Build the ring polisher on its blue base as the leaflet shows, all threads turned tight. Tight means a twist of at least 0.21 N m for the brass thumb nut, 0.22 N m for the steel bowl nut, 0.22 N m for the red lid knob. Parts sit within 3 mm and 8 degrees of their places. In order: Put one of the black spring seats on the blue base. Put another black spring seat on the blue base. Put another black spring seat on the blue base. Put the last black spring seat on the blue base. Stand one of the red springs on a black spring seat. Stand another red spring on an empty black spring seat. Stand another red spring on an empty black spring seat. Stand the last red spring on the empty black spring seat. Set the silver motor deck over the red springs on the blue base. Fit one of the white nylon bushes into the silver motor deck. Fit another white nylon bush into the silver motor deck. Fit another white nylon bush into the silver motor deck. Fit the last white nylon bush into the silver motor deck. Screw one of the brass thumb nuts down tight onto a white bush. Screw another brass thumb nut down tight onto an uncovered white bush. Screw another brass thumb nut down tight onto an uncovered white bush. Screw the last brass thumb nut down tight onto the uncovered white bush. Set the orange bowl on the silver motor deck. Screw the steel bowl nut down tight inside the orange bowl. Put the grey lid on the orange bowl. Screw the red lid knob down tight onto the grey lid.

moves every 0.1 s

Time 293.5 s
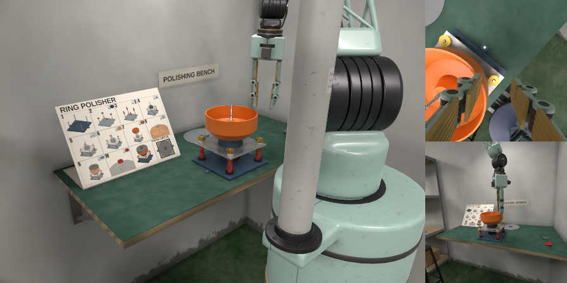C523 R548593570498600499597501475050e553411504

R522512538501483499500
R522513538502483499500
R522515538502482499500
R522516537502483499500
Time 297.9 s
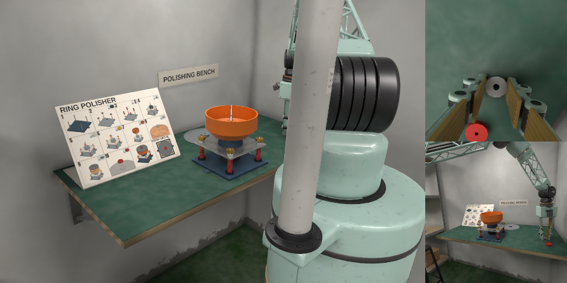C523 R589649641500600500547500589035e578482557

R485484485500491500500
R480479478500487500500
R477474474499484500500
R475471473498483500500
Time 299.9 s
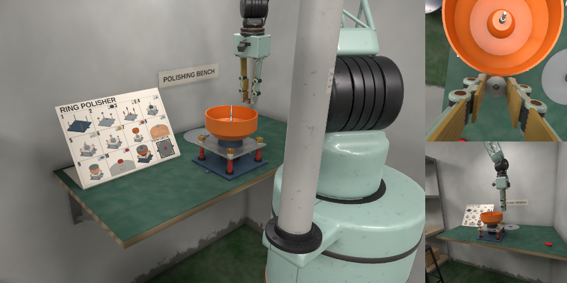C523 R532591581501600502427499568035e544415509

R471480469498483501500
R470484469498482501500
R471489469498483501500
R473494471498485501500
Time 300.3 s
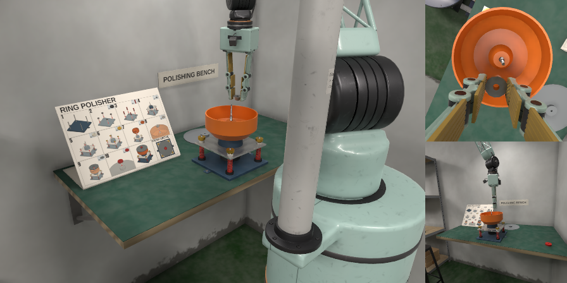C523 R520585567501600502412500547035e538408497

R481499479498489501500
R488502488498493501500
R495502495
R499501499
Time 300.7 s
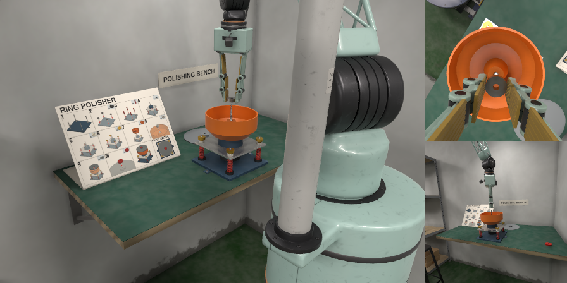C523 R515585562500600500408500539035e534406494

hold
hold
R500504500
R500507500
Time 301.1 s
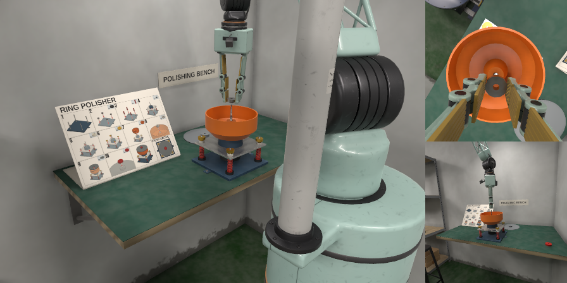C523 R515586562500600500408500539035e535407495

R500509501
R500508500
R500512500
R500516500
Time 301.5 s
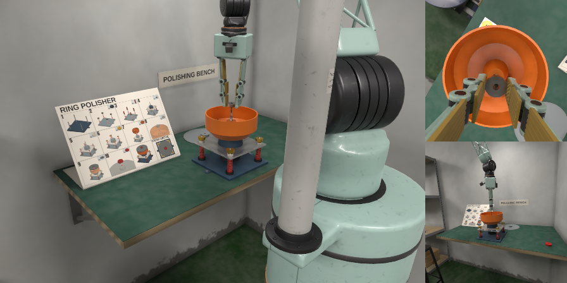C523 R515591563500600499408500539035e534409498

R500520500
R500519500
R500514500501500500500
R500510500
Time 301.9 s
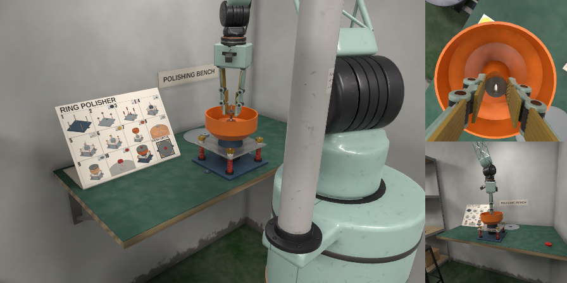C523 R515599563500600500408500539035e532413503

R500508500
R500509500
R500508500
R500506500499501500500
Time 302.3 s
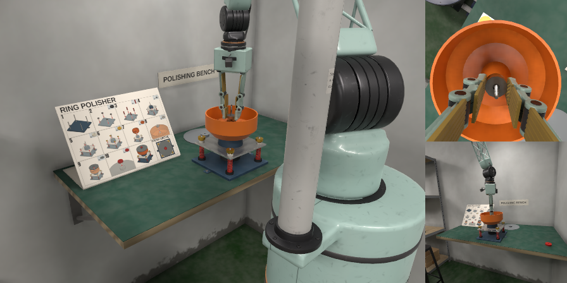C523 R515603563500600500408500539035e531415506

R499503501500508500500
R500501501500517500500
R500501501500527500500
R500501501500536500500
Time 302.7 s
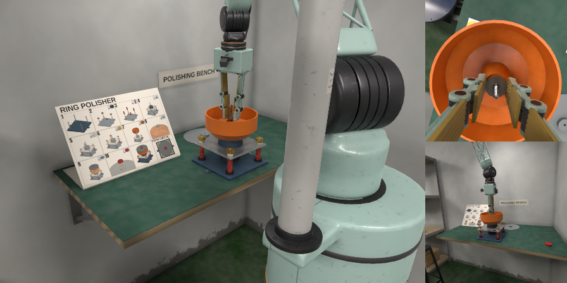C523 R515603562500600500425500566035e531416506

R499501501500540500500
R500501501500540500500
R499501501500540500500
R499501501500541500500
